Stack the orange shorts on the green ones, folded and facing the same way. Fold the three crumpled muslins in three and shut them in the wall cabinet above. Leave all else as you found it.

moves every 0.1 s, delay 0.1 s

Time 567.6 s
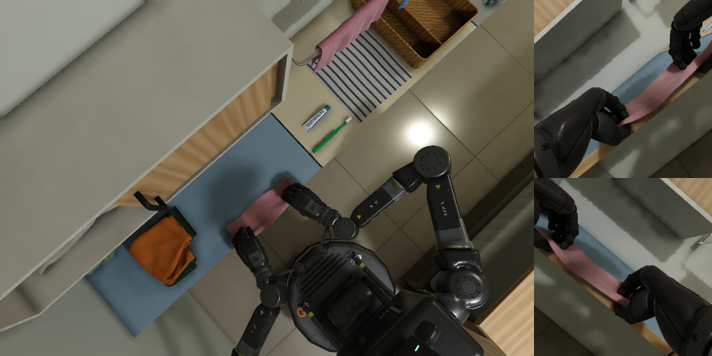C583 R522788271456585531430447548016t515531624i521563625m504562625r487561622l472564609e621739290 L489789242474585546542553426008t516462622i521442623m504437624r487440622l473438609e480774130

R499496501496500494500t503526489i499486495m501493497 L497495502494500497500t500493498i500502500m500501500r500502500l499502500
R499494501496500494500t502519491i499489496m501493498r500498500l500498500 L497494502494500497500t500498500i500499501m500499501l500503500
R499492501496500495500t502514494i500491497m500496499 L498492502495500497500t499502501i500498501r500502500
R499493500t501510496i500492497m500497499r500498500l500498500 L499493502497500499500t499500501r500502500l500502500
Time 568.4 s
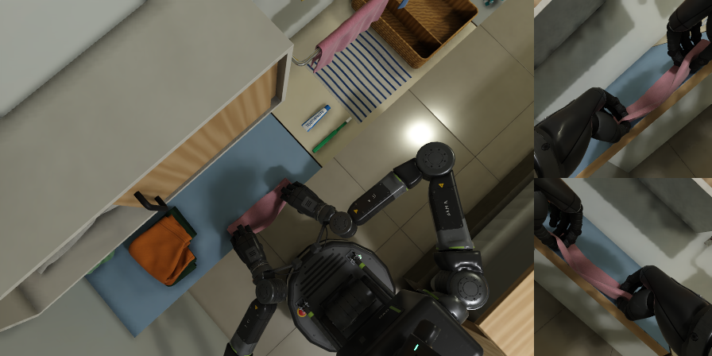C583 R521786271466591523425459552000t516543621i521558624m504558624r487555622l472557609e619732292 L488786243479591536545541420004t516460623i521443624m504440624r487444622l472442609e477770136

Ri499494498m500497499 Lt500496499
Lt501494498i500504499m500502500r500501500l500501500
Lt501493497i500505498m500503499r500502500l500502500
hold
hold
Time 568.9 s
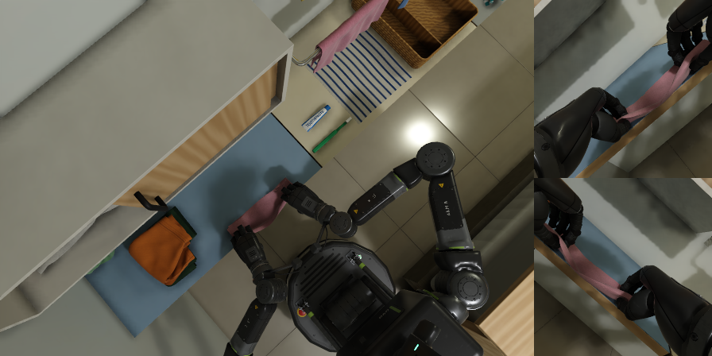C583 R521786271466591523425459552000t516543622i520557625m504557624r487553622l472555609e619732292 L489786243480591535545541420000t516458622i521444624m504443624r487446622l472444609e477770136

Li500505499
R500496500501500501500 L499497500501500500500
R498492502502500503500 L498492501504500502500
R496488504504500505500 L496488502506500503500
R496486504504500506500 L495485502506500504500m500502500
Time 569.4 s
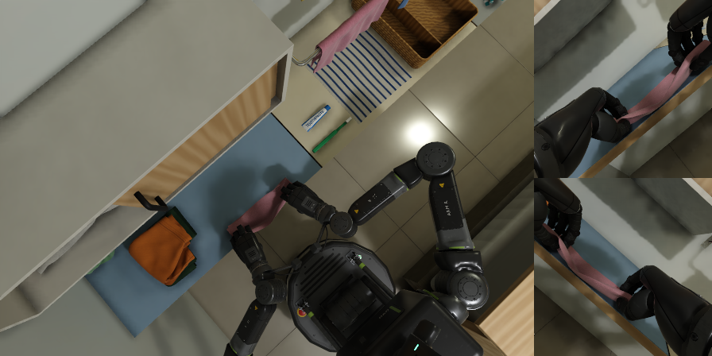C583 R520784272464590525426456551000t516543621i520557625m504557624r487553622l472555609e619732292 L488784244478590539544544422000t516459622i521444625m504443624r487447622l473444609e477770136

R496484503504500506500e501497500 L495484502506500504500t501492498
R496482503505500506500e500495500 L496482502507500504500
R496479502505500507500e500496500 L496480502508500504500i499506498r500501500l500501500
R496477501505500508500e501498501 L495478501508500504500t501492497m500503499
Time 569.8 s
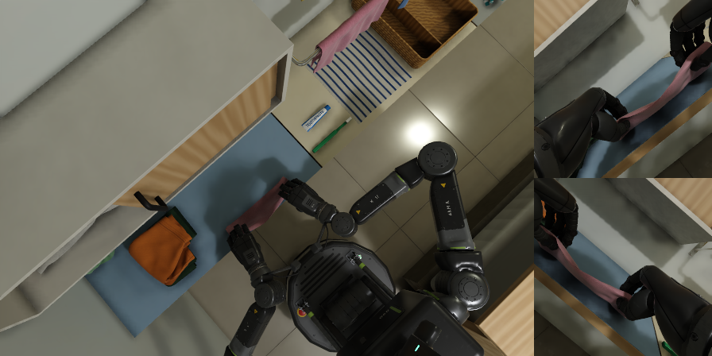C583 R518778274457585531430447548000t516543621i520557625m504557624r487553622l472555609e620731292 L486778245474585546542553426000t516458623i521444625m504443625r487447622l473444609e476770134

R496475501505500508500e501497501 L494475500508500505500t501491497l500501500
R496473500505500507500e500496500 L494472500508500505500i500507498r500501500
R496471499505500507500e499494500 L496471499508500504500l500501500
R497470498505500507500e498493501 L497470497507500504500m500503499
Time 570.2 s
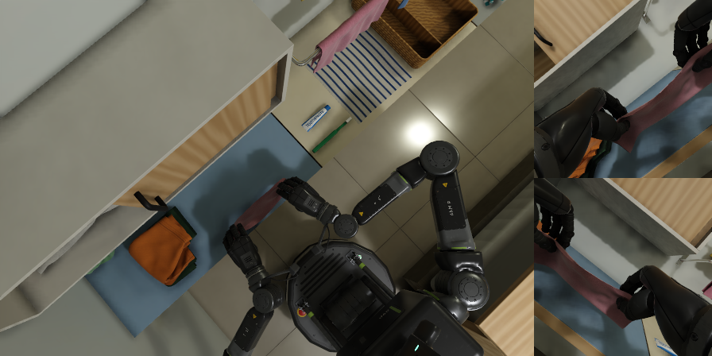C583 R516766275447576537437436544000t516543621i520557625m504557624r487553622l472555609e620730292 L483766246468576556537565433000t516458623i521444625m504443625r487448622l473446609e475768133

R498470497504500506500e498492501 L497470496506500504500
R498469496503500505500e498490501 L498468496505500503500r500501500l500501500
R499466495503500504500e497486500 L499466495505500502500i499508498
R500465493503500504500e497485500 L500465493504500502500
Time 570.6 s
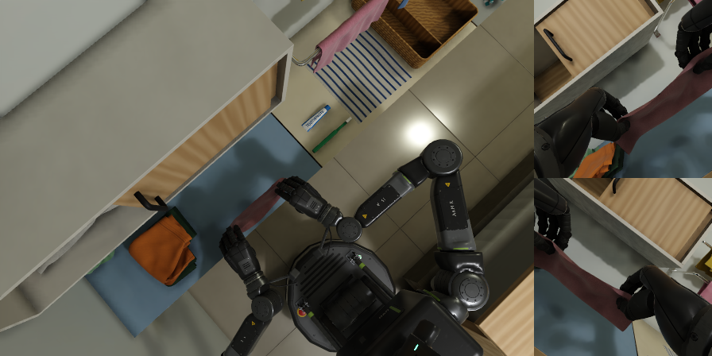C583 R514753274441570541443428540000t516543621i520557625m504557624r487553622l472555609e619726292 L481753245465570563534572439000t516458623i521444625m504443625r487449622l473447610e473765133

R500463492503500504500e496484500 L500463492504500502500t501490496i499508497m500504499
R500462492503500504500e496483500 L500462492504500503500
R501468492 L501468493t501489496
R501482496 L501482496
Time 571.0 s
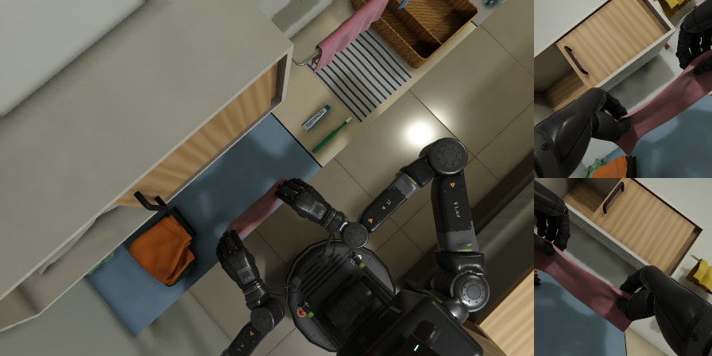C583 R514737271437564544447424536000t516543621i520557625m504557624r487553622l472555609e618719292 L481737242462565566531576444000t515459623i520445625m504444625r487449622l473447609e470760134

L501495498
hold
L501499500501500500500
R501499499
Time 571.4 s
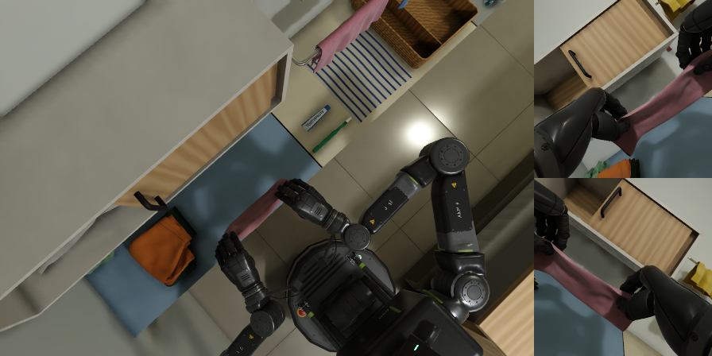C583 R514735270437564544447424537000t516543621i520557625m504557624r487553622l472555609e617717292 L481735241462565566531576444000t515459623i520445625m504444625r487449622l473447609e469758135

hold
hold
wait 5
Le509516506
Le518531512
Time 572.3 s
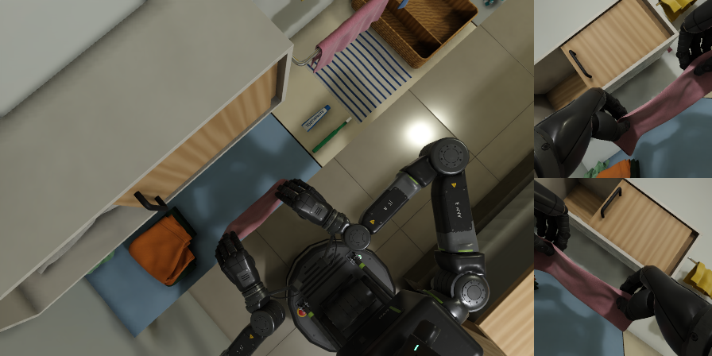C583 R514735270437564544447424537000t516543621i520557625m504557624r487553622l472555609e617717292 L481735241462564567531577444000t515459623i520445625m504444625r487449622l473447609e469758135

Lt501488496i500508497e524537515
Le527535517
Lt501489496r500501500l500501500e529533519
Lt501488496i500509497m501504498e532532521
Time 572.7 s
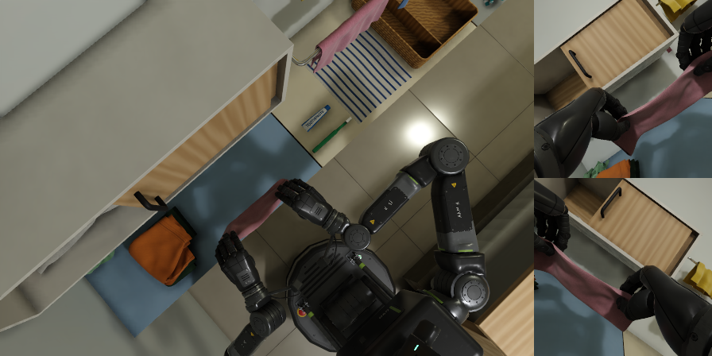C583 R514735270437564544447424537000t516543621i520557625m504557624r487553622l472555609e617717292 L481735241463564567531577444000t516458623i521444625m504444625r487449622l473447609e478772140

Lt501489496e535530523
Le538527524
Le540524526
Le541520527
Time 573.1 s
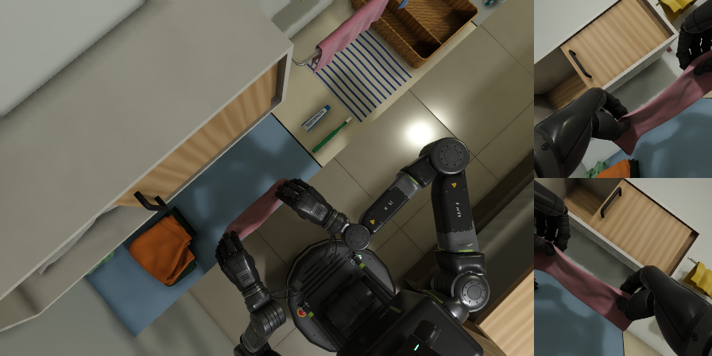C583 R514735270437564544447424537000t516543621i520557625m504557624r487553622l472555609e617717292 L481735241463564567531577444000t516458623i522444626m504444625r487450622l473448609e492785149

Le534514523
L501499499
hold
hold
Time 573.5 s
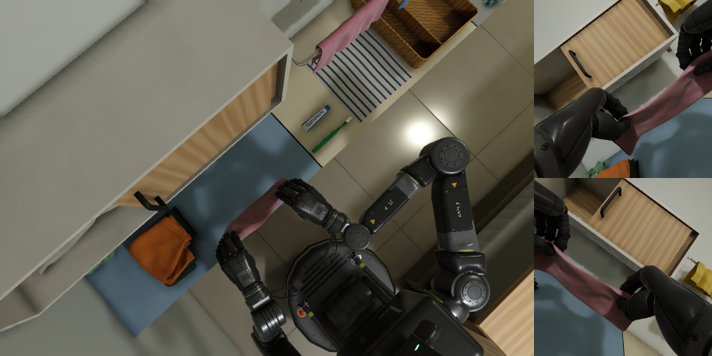C583 R514735270437564544447424537000t516543621i520557625m504557624r487553622l472555609e617717292 L481735241462564567531577444000t516458623i522444626m504444625r487450622l473448609e506791158

hold
hold
R500484498502501502500 L500483499498500499500e480485509
R500469497504502503500 L500468498497500499500e466471521
R499462496505503502500 L499461496497500498500t501487495m500505498e463463525
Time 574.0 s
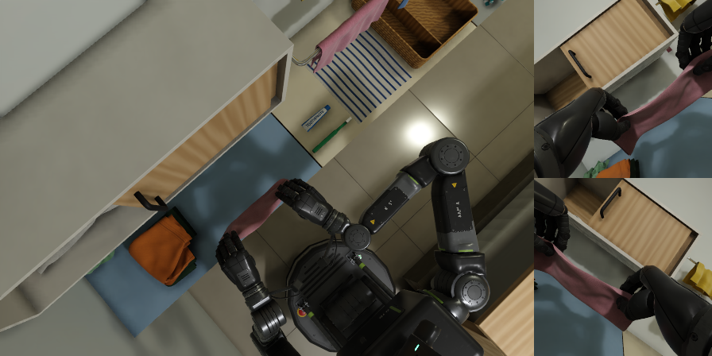C583 R514733270437563545448423536000t516543621i520557625m504557624r487553622l472555609e617716292 L481733241463565566532576443000t516458623i522444626m504444625r487450622l473448609e503789159

R499464496504503502500 L499462496497500498500t500489496m500504498e463460521
R499463496504503502500 L498461497497500498500e469458521
R499462496504503502500 L499461497497500498500
R499462496504504502500 L499462497498500499500
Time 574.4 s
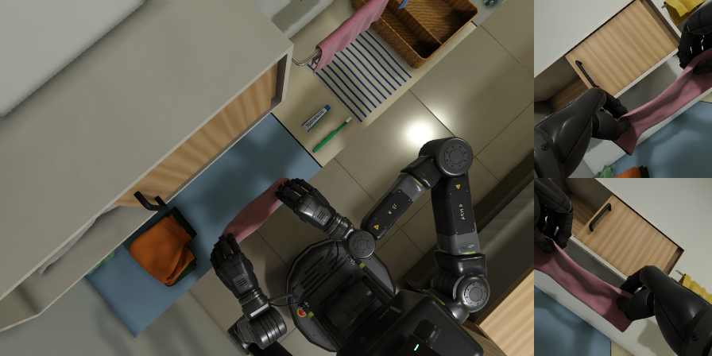C583 R513717269437558551452419533000t516543621i520557625m504557624r487553622l472555609e614708290 L480717240464569563534572440000t516458623i522444626m504444625r487450622l473448609e487773169

R499463496504504501500e490479493 L499462497499499500500
R498462496504504500500e491476492 L498462497
R498462496504505500500e491476491 L499462497500499500500e486460511
R498463496503505500500e491477490 L498462497500498500500e483458504
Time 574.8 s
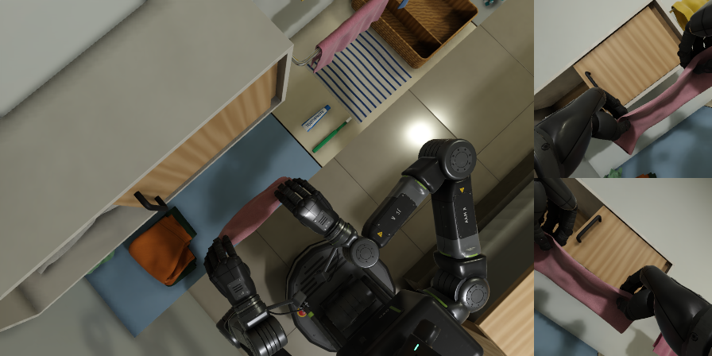C583 R512701268439555558455416531000t516543621i520557625m504557624r487553622l472555609e610698288 L479701239464571561535571439000t516458623i522444626m504444625r487450622l473448609e482757178

R497463495503505500500e491478490 L498463497500498500500e487460505
R497463496503505500500e491480490 L498463497
R497463496503504500500e492479488 L498462497501499500500
R497463497503504500500e494479488 L498462497500498500500
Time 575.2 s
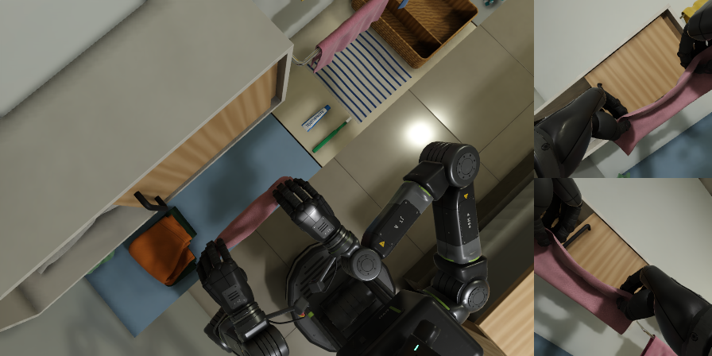C583 R511686267444552565457415531000t516543621i520557625m504557624r487553622l472555609e606689283 L478686238463571560537570439000t516458623i522444626m504444625r487450622l473448609e477740181

R498464497503504500500 L498464497
R499477497502503500500 L499477498
R500492498
hold
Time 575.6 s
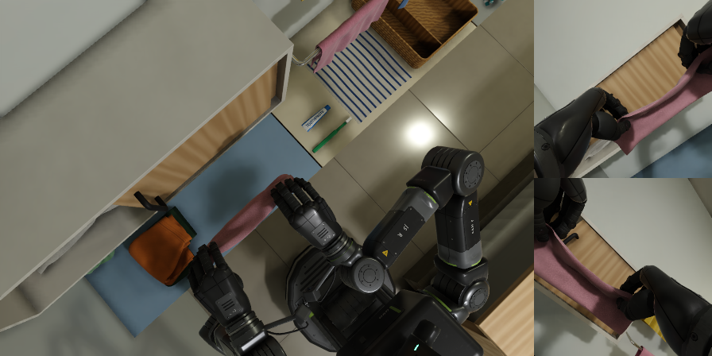C583 R510672266448550569458414530000t516543621i520557625m504557624r487553622l472555609e603681279 L477672238462571559538570440000t516458623i522444626m504444625r487450622l473448609e476727184

L501499500
hold
hold
hold
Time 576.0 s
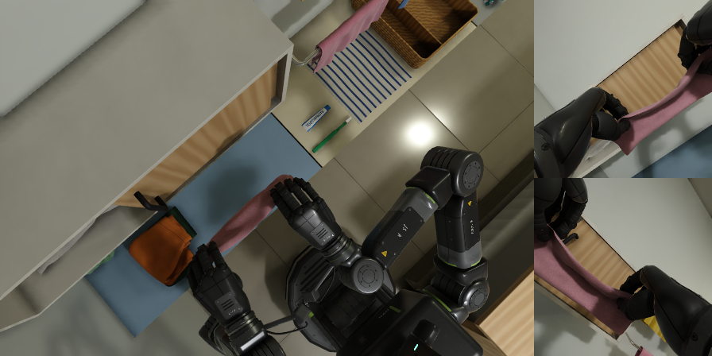C583 R510673266448550569458414530000t516543621i520557625m504557624r487553622l472555609e603681279 L477672238462571559538570440000t516458623i522444626m504444625r487450622l473448609e476727184

L502499499
hold
hold
hold
L501498499 B503502505
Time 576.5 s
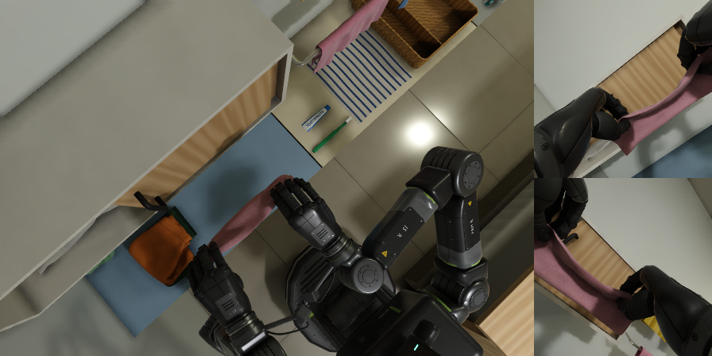C583 R510673266448550569458414530000t516543621i520557625m504557624r487553622l472555609e603681279 L477672238462571559538570440000t516458623i522444626m504444625r487450622l473448609e476727184

B512509518
B524519535
B534528550
B540534560
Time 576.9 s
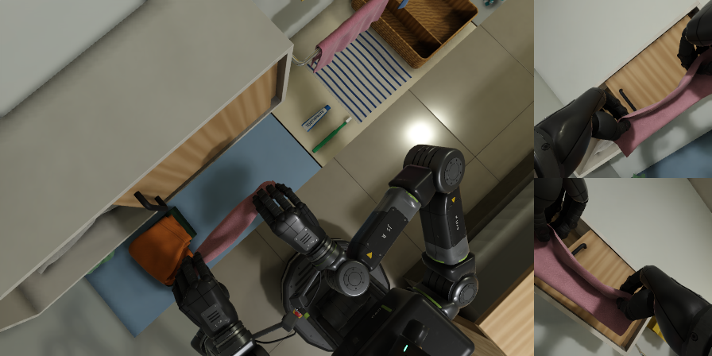C583 R496672262443549566457414527000t516543621i520557625m504557624r487553622l472555609e591681280 L466671231457571556541571443000t516458623i522444626m504444625r487450622l473448609e469726179

B542535563
B538531557
B529524544
B517514527
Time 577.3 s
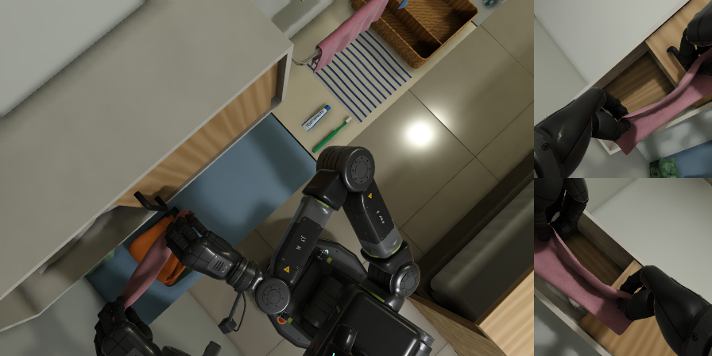C583 R458673247434550556452415520000t516543621i520557625m504557624r487553622l472555609e548681280 L433673212450571549551570450000t516458623i522444626m504444625r487450622l473448609e446727159

hold
hold
hold
L498501501500499500500
